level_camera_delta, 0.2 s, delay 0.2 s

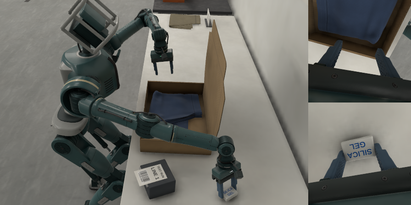R 301 987 702, 14 95 -26, -85 -2 -53, 59. L 61 815 1318, 15 99 -1, -99 15 6, 70. Base. Camera 1811, 1 61 79, 100 -1 0

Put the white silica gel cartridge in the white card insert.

R497492501500500500490 L500501500 B500500500
